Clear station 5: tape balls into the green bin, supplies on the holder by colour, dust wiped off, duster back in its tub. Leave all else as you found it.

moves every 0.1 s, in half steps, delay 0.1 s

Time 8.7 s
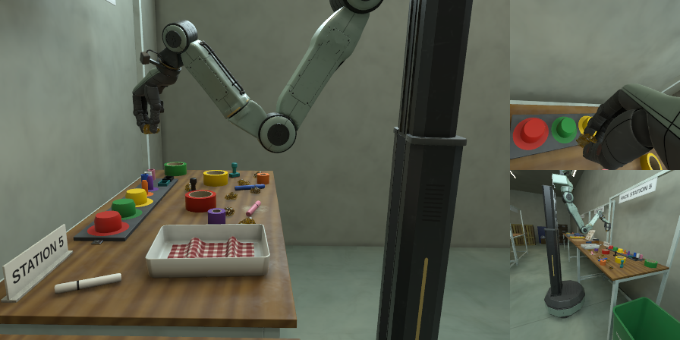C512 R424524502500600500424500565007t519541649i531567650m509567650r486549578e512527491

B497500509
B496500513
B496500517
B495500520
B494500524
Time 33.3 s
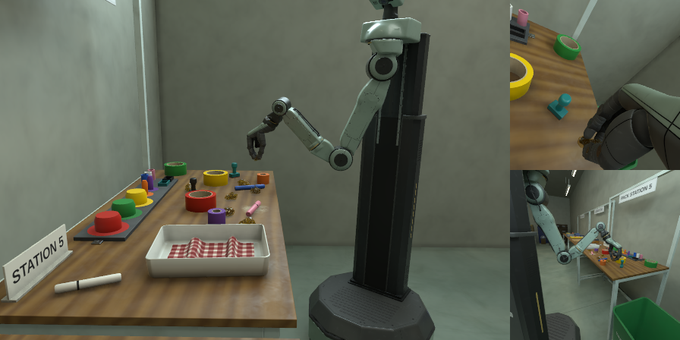C512 R500575669500600500422501563006t520541649i531565650m508566650r486549576e592572638

R462514616500492502500
R464520616502492502500r500500501
R465536612502492502500
R468556604502494502500
R472574593502494502500r500500501
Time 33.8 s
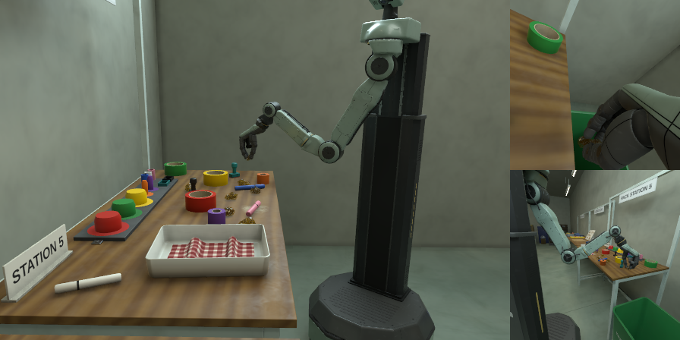C512 R490582700501600499418501557006t520541649i531565650m508567650r486549578e585567652

R474588579502494502500
R477598569502494502500
R480604566
R483602558502496502500
R485594548
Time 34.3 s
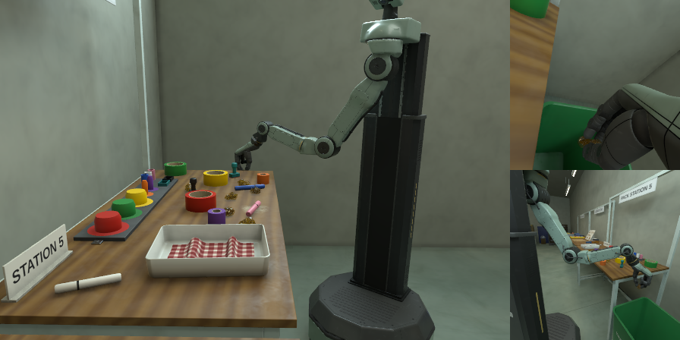C512 R484608721501600499415502552006t520541649i531565650m508567650r486549579e582563661

R486588538504498503500
R490588527
R496590516502498502500
R499584506
R500572500
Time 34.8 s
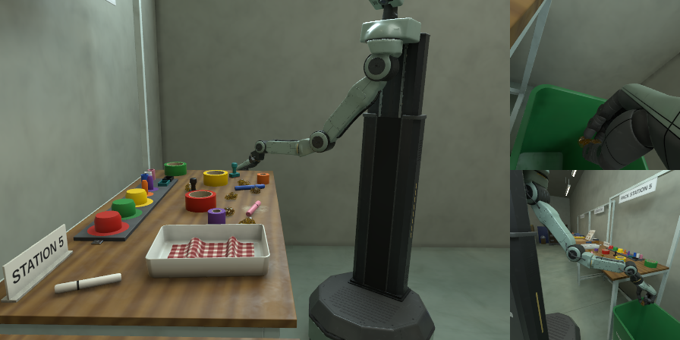C512 R481633730501600499414501550006t520541649i531565650m508567650r486549579e577558668

R501542496
hold
hold
hold
Rt499502500i500500501
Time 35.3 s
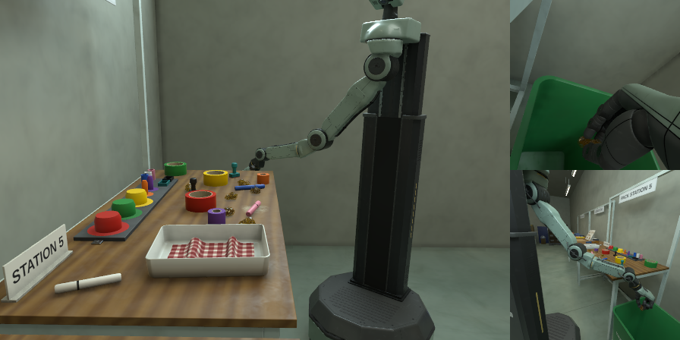C512 R481640729500600500414500550006t520541649i531565650m508567650r486549579e575556670

R498498500t499498500i501505501m500504500
Rt499490500i500513500m501514500r500500501
Rt500485500i500520500m500516500
Ri500517500m500517500
Rt500492500i500511500
hold
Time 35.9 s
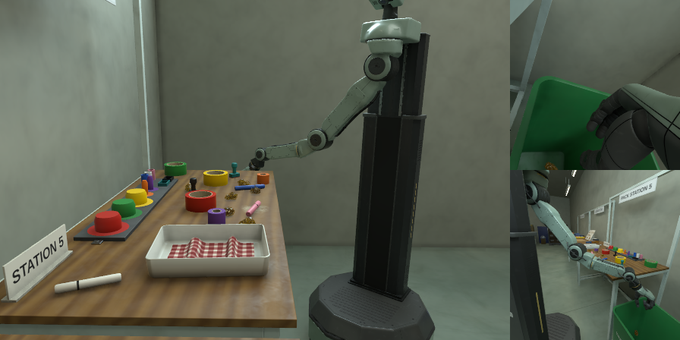C512 R481640729500600500414500550036t519528649i531584651m508583650r486549580e575555670

hold
hold
hold
hold
R500466500
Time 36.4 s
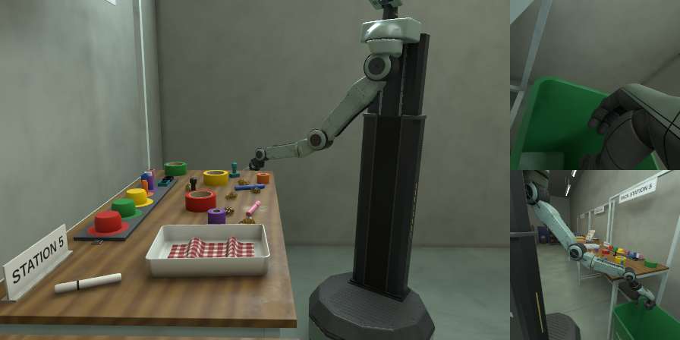C512 R481640729500600500414500550044t519525649i531588650m508588650r486549580e575555670

R500428498
R496408489t500496500i500504500m500504500
R492402474t500495500
R483400455500496498500
R476402434498494498500
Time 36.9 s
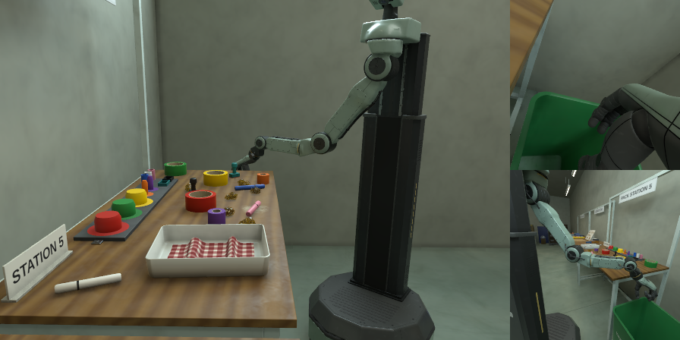C512 R480621727499600500414499550050t519522649i531591650m508591650r486549580e579559666

R471402423498494500500
R470406419500494500500
R466410414500492498500
R465416410498492498500
R462424401498492500500
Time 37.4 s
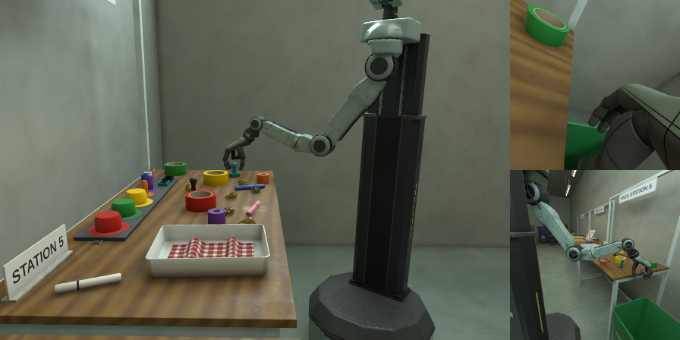C512 R472595706500600501411499545053t519520649i531592650m508592650r486549580e575560658

R461434397498492500500
R460446393498492498500
R458454389500490500500
R458464387500490500500
R459474385498490500500
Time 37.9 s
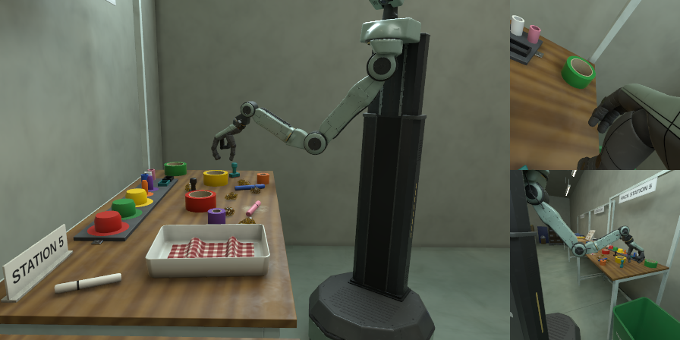C512 R461578677500600500407499538053t519520649i531592650m508592650r486549580e566556649

R455480384498490500500
R455486384500490500500
R455488382500492500500
R457494382500492500500
R457496382500490502500
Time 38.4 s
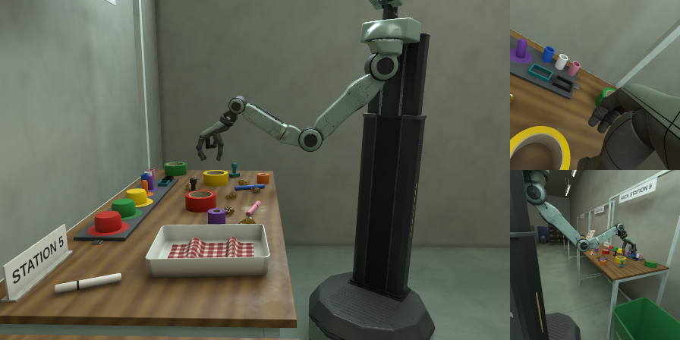C512 R448573645501600500405501530053t519520649i531592650m508592650r486549580e557550636

R455496382498490502500
R455498382498490502500
R458500387500490502500
R467508410500492502500
R477516438
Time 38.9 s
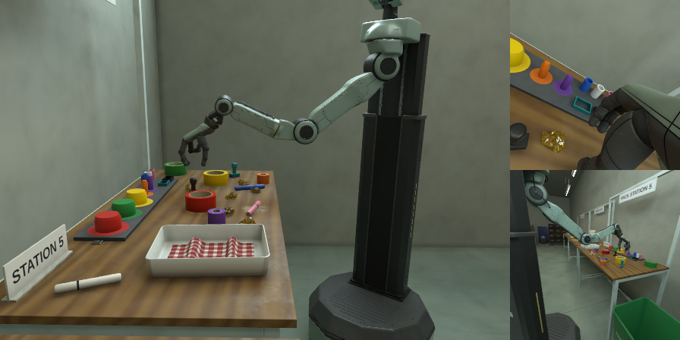C512 R436572612501600500402500521053t519520649i531592650m508592650r486549580e548540621

R488514470
hold
R502500502500498500500
hold
hold
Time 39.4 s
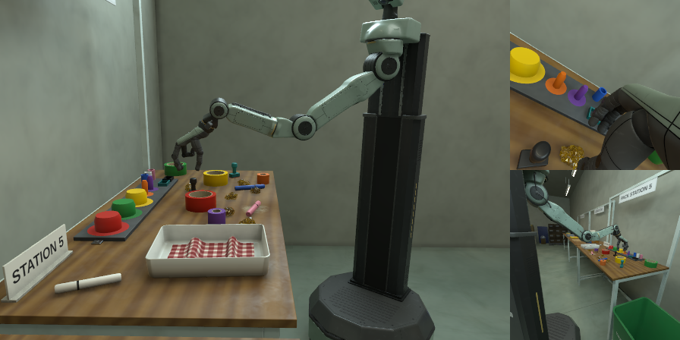C512 R432575603500600500402500518053t519520649i531592650m508592650r486549580e546536617

R500528502
R500556502t500504500i500497500m500498500
R502570502t500507500i500494500m500494500
R502568502t500510500i500491500m500491500
R502558502t500511500i500489500m500489500
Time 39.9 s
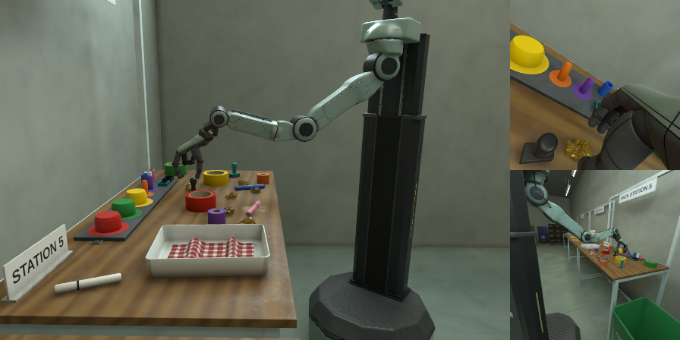C512 R432585604501600500402501518047t519523649i531589650m508590650r486549580e547538617

R502544500t500511500i500489500m500489500
R502522500t500511500i500489500m500489500
R502508500t500511500m500489500
Rt500505499i500493499m500494499
Ri499496499m500497499
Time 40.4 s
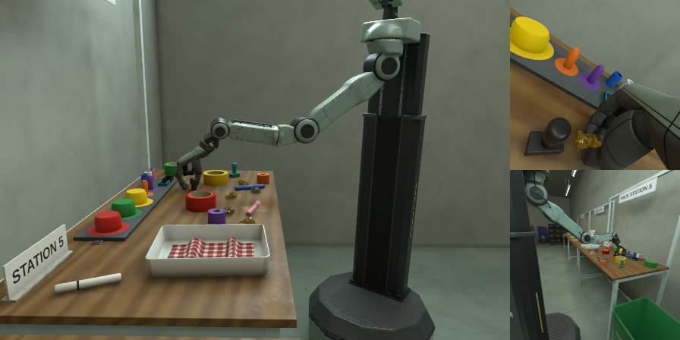C512 R433594604500600500402500518020t519536650i531574651m508575651r486549580e548539618

Rt501513496i499491498m500493497r500500499
Rt502523493i498488496m499489495r500500496
Rt503528491i498486495m499487494
R500498500t502523492i498489496m499489495r500500496
R500476500t502518494i498491497m500491497r500500497
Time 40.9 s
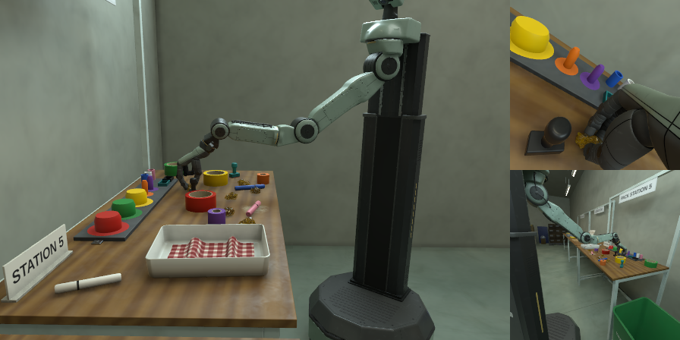C512 R433594604500600500402500518006t519543648i531567649m508570649r486549576e548539618

R500452500t502516494i498492497m500492497r500500497
R500434500t502514495i498493497m500493497r500501497
R500428500t502513496i499494498m499494498r500501497
R498436500t501511497m499495498r500501497
R500452500t501510497i499495499r500501497
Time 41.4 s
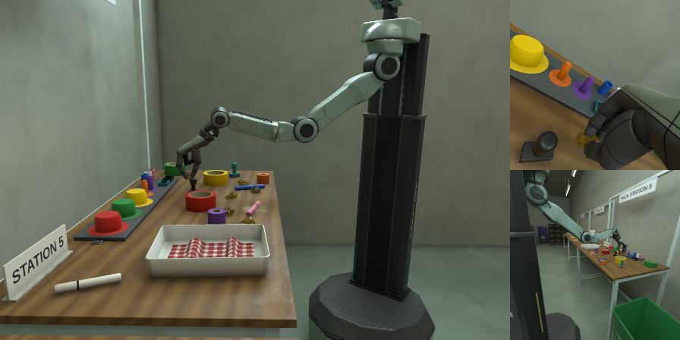C512 R433581604500600500402500518004t520544648i530567649m508569649r486549572e547538618

R500472500t501509497m500495498r500501497
Rt501508498i499496499r500501498
Rt501507498m500496499r500501498
Rt501506499m500497499r500501499
R501500504498502500500t501505499i500497499
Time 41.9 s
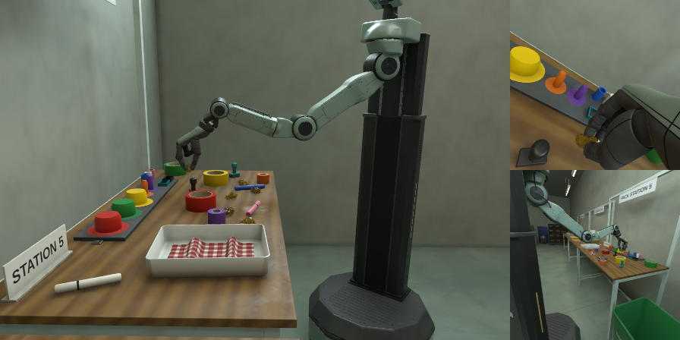C512 R433574604500600500402500518006t519543648i530567650m508569650r486551567e546537617

R507500535498504500500t500505499r500500502
R514500571500504500500t500504499m500498499r500499503
R521500600500506500500t500504499i500498500r500499504
R525502617500508500500t500503499m500498500r500498504
R528502622500508498500i500499500r500499504
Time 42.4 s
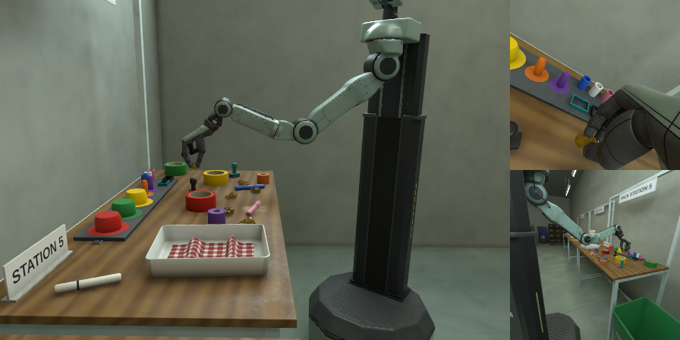C512 R436574621500600500403500523007t519542649i531567650m508569650r486551571e548541624

R528502620500508498500t500503499r500499504
R532504620500508498500r500499503
R534506620500510498500t500503499r500499503
R537510617500510500500m500498499
R539512617502508500500r500500502
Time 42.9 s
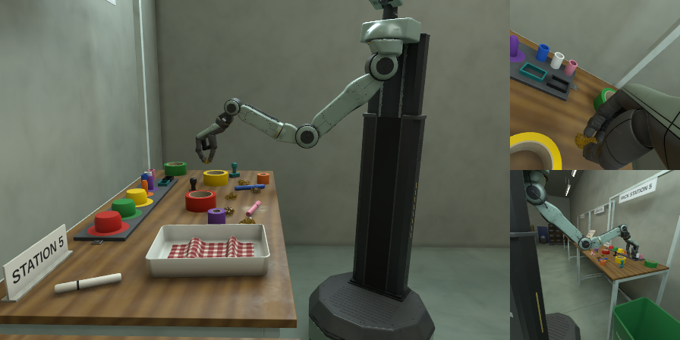C512 R445576655501600499405501531008t519541649i531567650m508569650r486549576e555548639

R543518616502508498500
R545522614500510500500t500503500
R546532610500510500500r500500501
R546540608500510500500
R549550603502510500500
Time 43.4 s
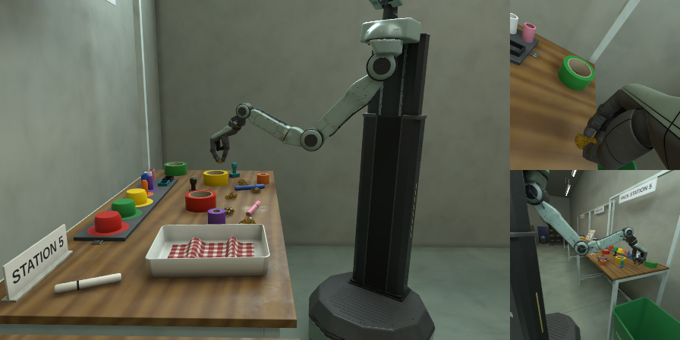C512 R458583687500600499408501539008t519541649i531567650m509569650r486549578e563553652

R548558596502508500500
R547570590500508500500
R544576585500508500500
R545586580502508500500
R543588575502508500500
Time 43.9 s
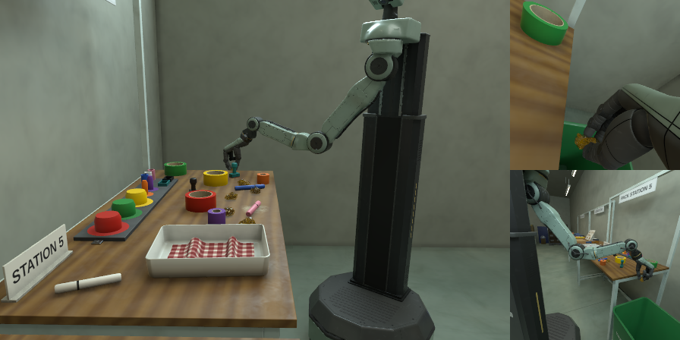C512 R471601713501600499411501546008t519541649i531567650m509569650r486549578e573558661

R540592569502508500500
R537596562502506502500
R528598543502504502500
R515596522
R505586509
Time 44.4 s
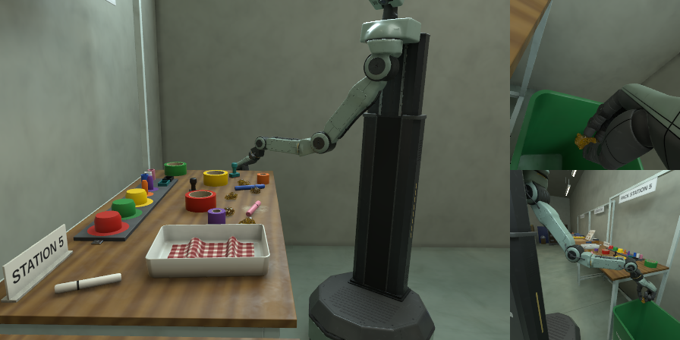C512 R481628729500600499414500551008t519541649i531567650m509569650r486549578e578559667

R500570500
R498538498
R498510498
hold
hold
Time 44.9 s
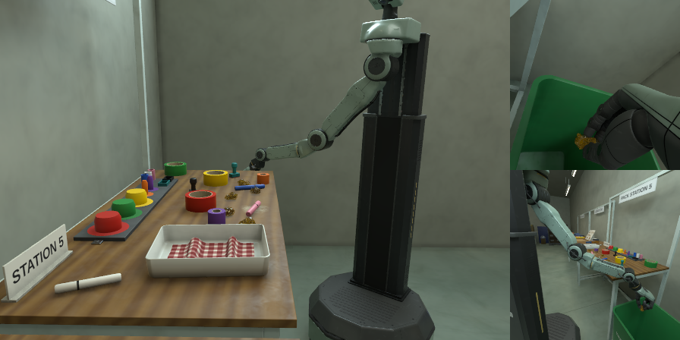C512 R481640730500600500414500551008t519541649i531567650m509569650r486549578e575556670

hold
R498498500t500499499i500504500m500503500r500500501
Rt500490499i500513500m500512500
Rt500485500i499515500m500516500r500500501
Rt500486500i499515500m500515500
Ri500510500
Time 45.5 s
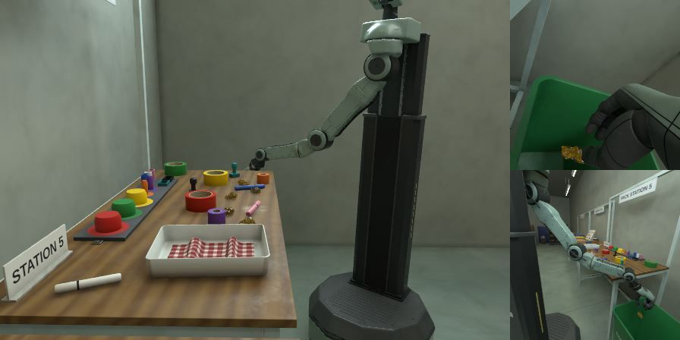C512 R481640730500600500414500551027t519533649i531578650m509580650r486549579e575556670

hold
hold
hold
hold
hold
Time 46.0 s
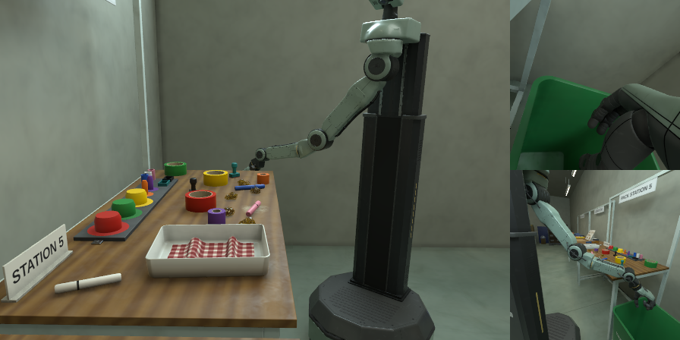C512 R481640730500600500414500551044t519525649i531588650m509588650r486549579e575556670

hold
hold
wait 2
R500464500
R500426498t500499500
R502408488500502500500t500496500i500504500m500503500
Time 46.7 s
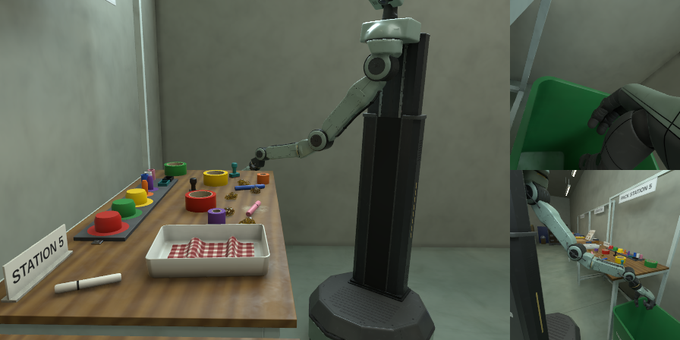C512 R481637730500600500414500551044t519525649i531588650m509588650r486549579e576557669

R503406478498504500500m500504500
R503408464498506502500
R502408448496506501500
R504408436496508501500
R505402426496510501500
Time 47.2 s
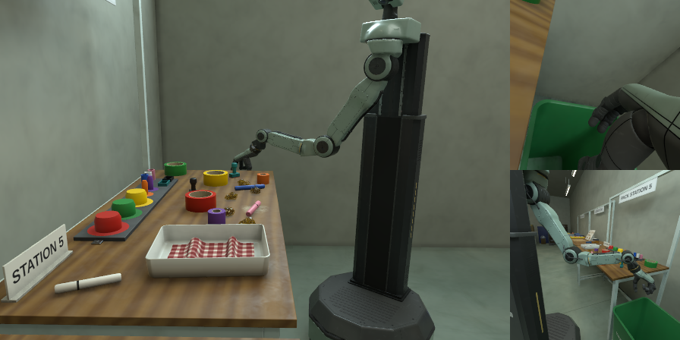C512 R482612722498600499416499554051t519522649i531592650m509592650r486549579e582563662

R506400418495512503500
R505404412493512503500
R506412404493512503500
R508426396493514503500
R507438386493516503500
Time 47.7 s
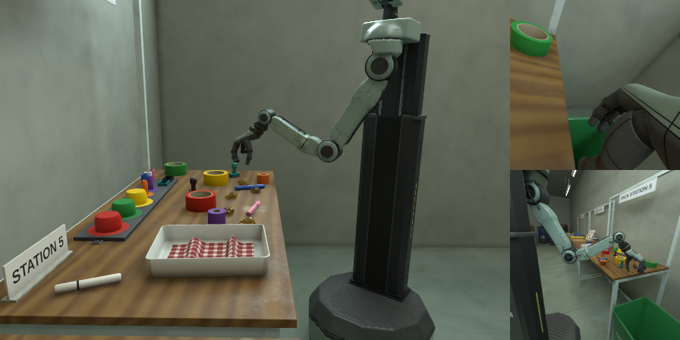C512 R483585699493600496423497563051t519521649i531592650m509592650r486549579e583566652

R508450380493516505500
R509464376491516505500
R509476372491518505500
R510484370491518505500
R510492368491518505500
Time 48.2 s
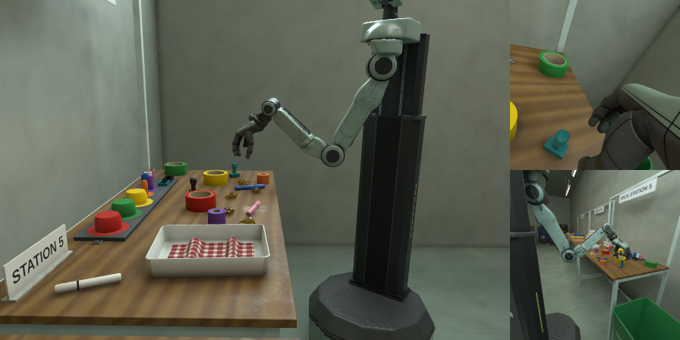C512 R484573665486599491434497575051t519521649i531592650m509592650r486549579e584569639

R508494368493518505500
R508496370493518505500
R508502382493516505500
R508512410493510503500
R505516442496506501500
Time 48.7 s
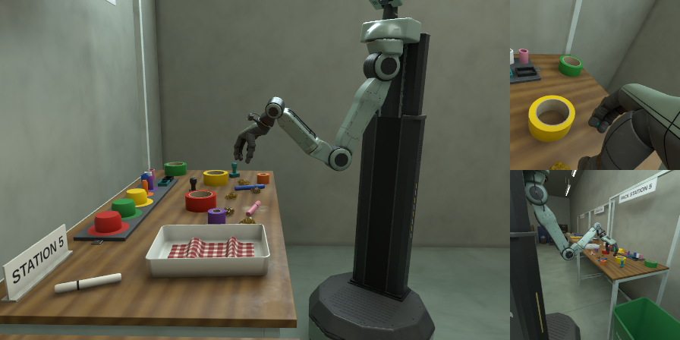C512 R486572630479597489449499586051t519521649i531592650m509592650r486549579e586569624

R502510476
hold
R500500500498500500500
hold
hold
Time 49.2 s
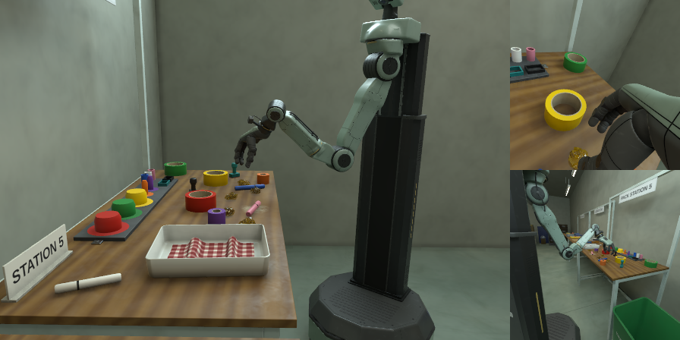C512 R487574623478597488451500587051t519521649i531592650m509592650r486549579e586569622

R500526500
R502554500t501503500i500497500m500497500
R504570501t501507500i500494500m500494500
R502568500t500510500i500491500m500491500
R502558500t500511500i500489500m500489500
